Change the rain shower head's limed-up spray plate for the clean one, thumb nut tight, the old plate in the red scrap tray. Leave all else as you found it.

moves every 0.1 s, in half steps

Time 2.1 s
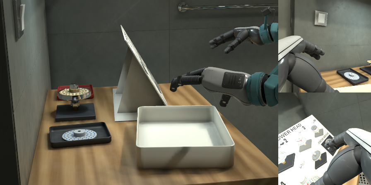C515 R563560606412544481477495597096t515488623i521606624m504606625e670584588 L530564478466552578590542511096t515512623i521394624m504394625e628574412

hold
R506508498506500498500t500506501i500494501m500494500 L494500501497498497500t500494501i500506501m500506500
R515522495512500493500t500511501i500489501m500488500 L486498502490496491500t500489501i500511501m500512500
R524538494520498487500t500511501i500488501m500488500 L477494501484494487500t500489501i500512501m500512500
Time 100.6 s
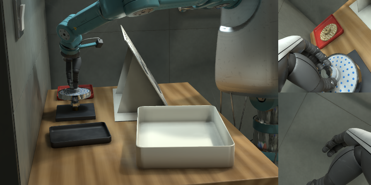C515 R592604730464584541479450584070t515504625i521589625m504590625e686579673 L443589608500600499535499406026t515473624i522432626m504432625e498514541

L500500502500436500500m500497500
L500500502502438500500i500498500
L500500502502438500500t500501500m500499500
L500498502500434500500t500502500i499499500
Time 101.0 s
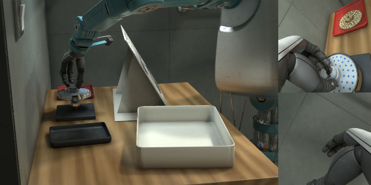C515 R592604730464584541479450584070t515504625i521589625m504590625e686579673 L443589608500600500572500431031t514476624i522429626m504429625e500512539

L498500502500428500500
L496498502500420500500
L496500502500410502500t501501501
L498500502500400502500
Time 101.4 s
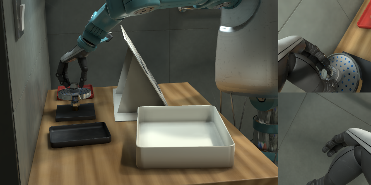C515 R592604730464584541479450584070t515504625i521589625m504590625e686579673 L442588609501600500598499480033t515477624i521429626m504429625e497514542

L498500500500394502500
L498500500500392500500
L498500500498392500500e457524581
L500500500498392498500t500498500i500502500
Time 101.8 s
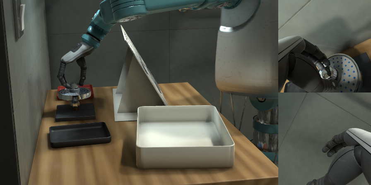C515 R592604730464584541479450584070t515504625i521589625m504590625e686580673 L442588609500600501584500554034t515478625i521429626m504429625e489520556

L498498500498392498500t500494500i500505500m500504500
L500502498498392498500i500505500
L502502500498412498500t500494500i500506500m500504500
L502502500498440500500t500500499i500505500m500504501
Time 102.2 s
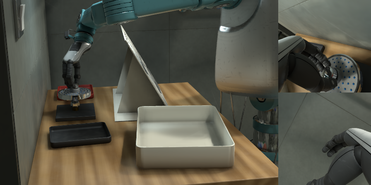C515 R592604730464584541479450584070t515504625i521589625m504590625e686580673 L442588609500600500527500596025t515474625i521434626m504433625e484524572

L502502500500470500500i500501499m500504500
L500502500t501493499i500504499m500500499
L500500500500516500500t502485497i499508498m500501499
L500500500500538500500t502479494i499512496m500503498
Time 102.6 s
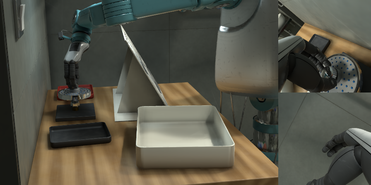C515 R592604730464584541479450584070t515504625i521589625m504590625e686580673 L442588609500600500518500598023t515472624i521435626m504434625e483525574

L500500498500564500500i499513496m500505498e510484454
L500500500500588500500i500514495
L500500500500602500500i500514496
L502500498500604500500m501504499
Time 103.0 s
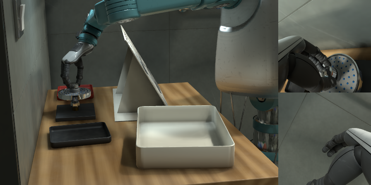C515 R592604730464584541479450584070t515504625i521589625m504590625e686579673 L442589609500600500569500573021t514472624i522435625m504435624e486522562

L502500498500606500500
L502500498500606500500
L502500498500606500500
L502500498500606498500
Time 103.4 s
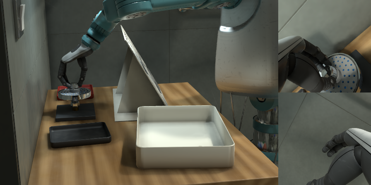C515 R592604730464584541479450584070t515504625i521589625m504590625e686579673 L442589609500600499600500506021t515471624i522435626m504435625e494516546

L502500498502598498500
L502500498502586498500
L502500498502580500500
L502500498502572500500e508500486
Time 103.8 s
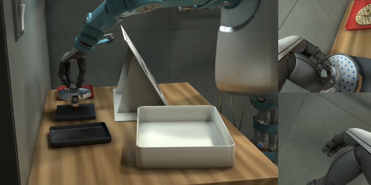C515 R591604730464584541479450584070t515504625i521589625m504590625e686579673 L443589609501600499583499445021t514471624i522435626m504434625e500512539

L500500498502566500500
L500500498500562500500
L500500498500562500500t504483495i498514495m500506498
L500500498500566500500
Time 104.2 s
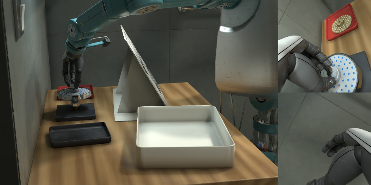C515 R592604730464584541479450584070t515504625i521589625m504590625e686580673 L443589608500600499550500413021t514471624i522435626m504434625e499513540

L500500498500568500500
L500500500500564500500
L500498500500556500500
L502498500500540500500
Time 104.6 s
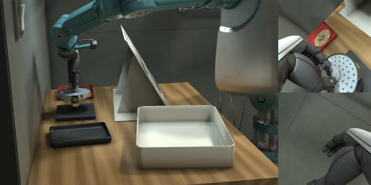C515 R591604730464584541479450584070t515504625i521589625m504590625e686580673 L442589608500600500507500400021t515471624i521435625m504435625e495516545

L502498500500520500500t502485496i499513496m501504498
Lt502488497i499511497m501503499
Lt502486497i499512497
Lt502483496i499513497m500504499
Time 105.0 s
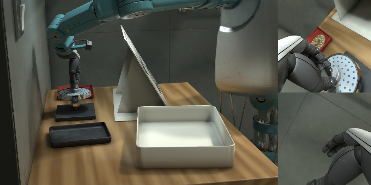C515 R591604730464584541479450584070t515504625i521589625m504590625e686580673 L442589608500600500498500400022t515472624i521435625m504435625e494517547

Lt502487497i499510497m500503499
L500500498500496500500t501496499i500503499m500501500
L500500498500492500500t500501500i500499500m500499500
L500500500500478500500t500501500i500499500
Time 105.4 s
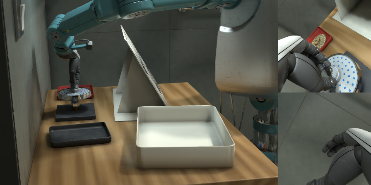C515 R592604730464584541479450584070t515504625i521589625m504590625e686580673 L442588608500600500501500400023t514472625i521434626m504434625e494517546

L500500500500462500500t501502500i500498500m500498500
L500500500500448500500t501503500i500498500m500497500
L500500498500438500500t500504500i500496500m500496500
L500500500500434500500i500496499
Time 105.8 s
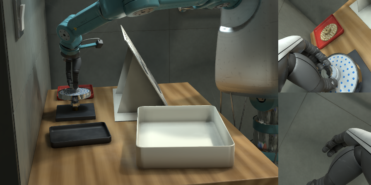C515 R592604730464584541479450584070t515504625i521589625m504590625e686580673 L443589608500600499535499406030t515476625i521431626m504431625e498514541

L500498502500436500500
L500500502500438500500i500499500
L500500502500438500500t500501500
L500500502500436500500
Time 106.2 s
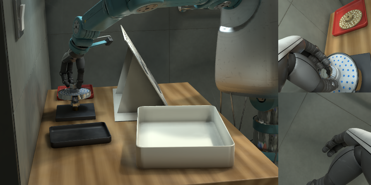C515 R592604730464584541479450584070t515504625i521589625m504590625e686580673 L443589608501600499572499431034t515477625i521428626m504429625e500512539

L498498502500428500500
L498498502502420502500
L496498502502410502500
L496500500500400502500
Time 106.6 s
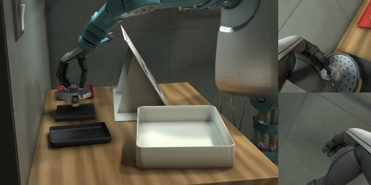C515 R592604730464584541479450584070t515504625i521589625m504590625e686580673 L443588609501600500598500480034t514478625i521428626m504429625e497514542

L498500500498394500500
L498500500500392500500e456528573
L498502500500392500500
L498500500498392500500t501498500i500502500m500501500
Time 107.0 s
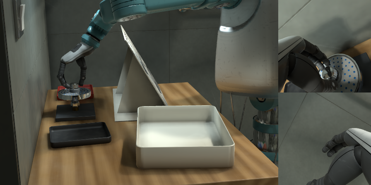C515 R592604730464584541479450584070t515504625i521589625m504590625e686579673 L442588609499600501584500554034t514478625i521428626m504429625e489520556

L502502500498392498500t501494500i500506500m500505500
L502502500498392498500i500506500e475518581
L502502500498412498500t500495500i500506500m500505500
L500500500498440498500t500498500i500502500m500501500
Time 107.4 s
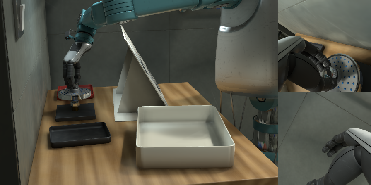C515 R592604730464584541479450584070t515504625i521589625m504590625e686580673 L442588609500600500527500596024t515474625i521434626m504434625e484524572

L500500500500468498500t501492498i500506498m500501499
L502500500500492500500t502485496i499510497m500503499
L502500500500516500500t502481494i499512496m500505498
L500500498500538500500
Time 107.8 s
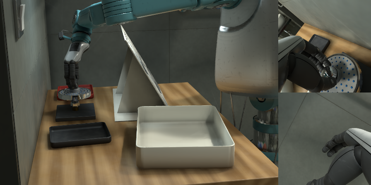C515 R591604730464584541479450584070t515504625i521589625m504590625e686579673 L442588609500600500518500598021t515471624i521435626m504435625e483525574

L500500498500564500500t502482495i499514496m501505499
L500500498500588500500
L500500498500602500500
L502500500500606500500
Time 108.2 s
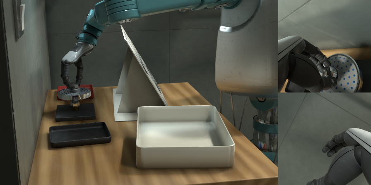C515 R592604730464584541479450584070t515504625i521589625m504590625e686579673 L442589609500600500568500573021t516472624i521435625m504437625e487522562

L502500500500606500500
L502500500500606500500
L502500498502606500500
L502500498502606500500
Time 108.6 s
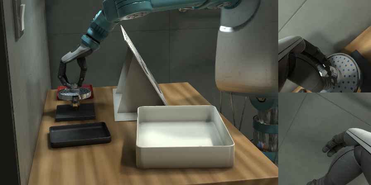C515 R592604730464584541479450584070t515504625i521589625m504590625e686579673 L442589609500600500600500506021t516471624i521435626m504436625e494516546

L502500498500598500500
L502500498500588500500
L502500498502580498500
L502500498502572498500e508498486
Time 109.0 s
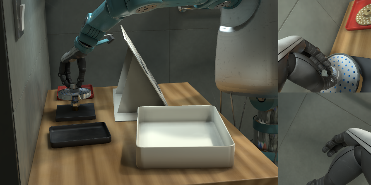C515 R591604730464584541479450584070t515504625i521589625m504590625e686579673 L442589608501600499583499445020t516471624i521434626m504436625e500512539

L502500498502566500500
L502500498500562500500
L500502498500564500500
L500502498500566500500m500506497
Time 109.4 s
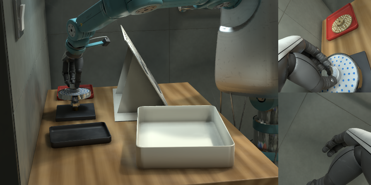C515 R592604730464584541479450584070t515504625i521589625m504590625e686580673 L442589608500600499550499413020t516471624i521434626m504435625e499513540

L500500498500568500500
L500500500502564500500
L502500500502556500500
L502498500500540500500
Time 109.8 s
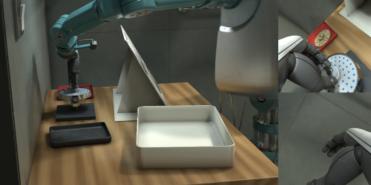C515 R591604730464584541479450584070t515504625i521589625m504590625e686580673 L442589608500600500507500400020t516471624i521435626m504436625e495516545

L500498500500520500500t500486496i499512496m500504499
Lt500484495i499514496m500505498
Lt500486495i499512496
Lt500488497i500510497m501504499
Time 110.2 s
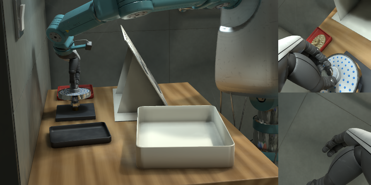C515 R592604730464584541479450584070t515504625i521589625m504590625e686580673 L442589608500600500499500400021t515471624i521435626m503436625e494517547

Lt500491498i500508498m501503499
L500500500500498500500t500497500i500503500m500501500
L500500500500492500500t500499500i499499500m499499500
L502500498500478500500t500501500i499498500m499498500
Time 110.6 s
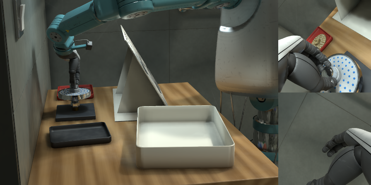C515 R592604730464584541479450584070t515504625i521589625m504590625e686580673 L442589608500600500501500400023t515473625i521434626m503435625e494517546

L500500498498464500500i500498500m500498500
L500502500498448500500t501502500i500498500m500498500
L500502500500438500500t500505500i500495500m500495500
L500500500500434500500i500496499m501495500
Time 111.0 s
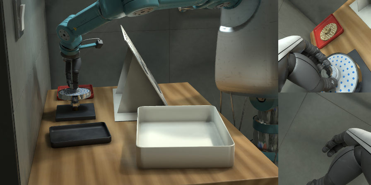C515 R592604730464584541479450584070t515504625i521589625m504590625e686580673 L442589608500600499535499406029t515475625i521430626m503432625e498514541

L500498500500436500500i500498499m501497500
L500498502502438500500
L500500502502438500500
L500500502500436500500
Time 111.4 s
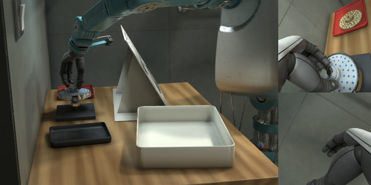C515 R592604730464584541479450584070t515504625i521589625m504590625e686580673 L443589608501600500572499431034t515478625i521428625m504428625e500512539

L500500502500428500500
L498498502500420502500
L496498502500408502500
L496500500500400502500
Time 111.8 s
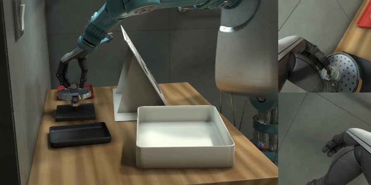C515 R592604730464584541479450584070t515504625i521589625m504590625e686580673 L443589608501600500598499480035t515478625i521428625m504428625e497514542

L498500500500394500500
L498500500500392500500e456530573
L498500500498392500500
L498498500498392500500t500497500m500501500
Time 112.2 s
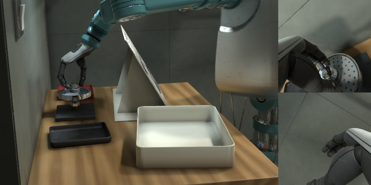C515 R592604730464584541479450584070t515504625i521589625m504590625e686580673 L442588608500600501584500554035t515478625i521428625m504428625e489520556

L502502500498392498500t500493500i500506500m500505500
L502502500498394498500i500509500
L502502500498412498500t500494499i500504500m500505500
L500502500498438500500t501500499i500505500m500505500e490506546
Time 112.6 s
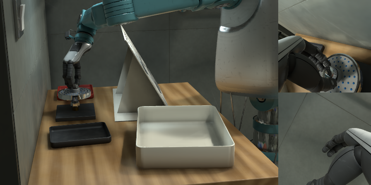C515 R592604730464584541479450584070t515504625i521589625m504590625e686580673 L442589608500600500528500596025t514474625i521434625m504433625e484525571

L500500500500468500500t502494498i500503499m500501499
L500500500500492500500t503487497i500507498m500502499
L500500500500516500500t503480495i499510497m500503498
L500500500500538500500t503480495i499511497m500504499
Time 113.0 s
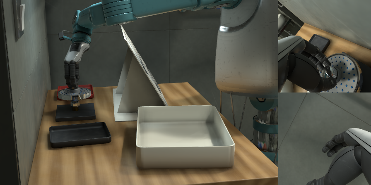C515 R592604730464584541479450584070t515504625i521589625m504590625e686579673 L442589609500600500518500598022t514472624i521435625m504435625e483525574

L500500498500564500500
L498500498500588500500i500513496
L500500498500602500500
L500500498500606500500
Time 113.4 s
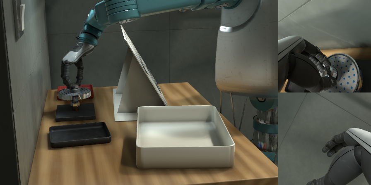C515 R592604730464584541479450584070t515504625i521589625m504590625e686579673 L442589609500600500568500573021t515472624i522435625m504436625e487522562

L500500500500606500500
L500500500500606500500
L500500500500606500500
L500500500500606500500
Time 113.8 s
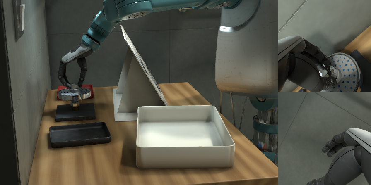C515 R592604730464584541479450584070t515504625i521589625m504590625e686579673 L442589609500600499600500506021t515471624i522435625m504436625e494516546

L500500500502598500500
L502500500502588498500
L502500500502580498500
L502500500502572500500
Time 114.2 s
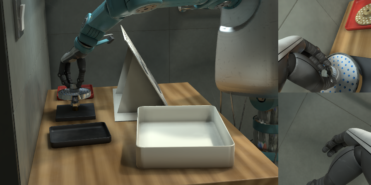C515 R591604730464584541479450584070t515504625i521589625m504590625e686579673 L442589608501600499583499444021t514471624i522434625m504435625e500512539

L500500498502564500500
L500500500500560500500
L500500500500560500500
L500500500500564500500
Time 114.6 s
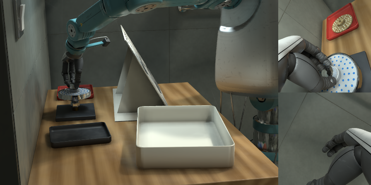C515 R592604730464584541479450584070t515504625i521589625m504590625e686579673 L442589608501600500551499414021t514471624i522434625m504435625e499512540

L500500500500568500500
L502500500500566502500t502483495i498513496m501505498
L502500500502558502500
L502500500502544500500t501486496i499512497m500504499
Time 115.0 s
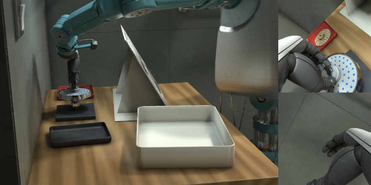C515 R591604730464584541479450584070t515504625i521589625m504590625e686579673 L442589608500600500508500400021t514471624i521434625m504435625e495516545

hold
Lm500504498
Lt502484495i499512496
Lt503486496i499511496
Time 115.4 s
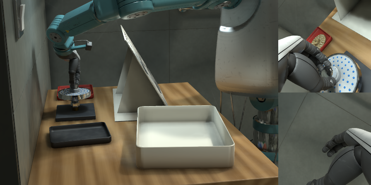C515 R591604730464584541479450584070t515504625i521589625m504590625e686579673 L442589608500600501499501400021t513471624i521435625m504435625e494517547

Lt502488497i499509497m501503499
L500498500500498500500t501495499i500503499m500501500
L500498500500494500500t500501500i500499500m500499500
L500500500500480500500i500499500m500499500
L500500500498464500500t500501500i500498500m500498500
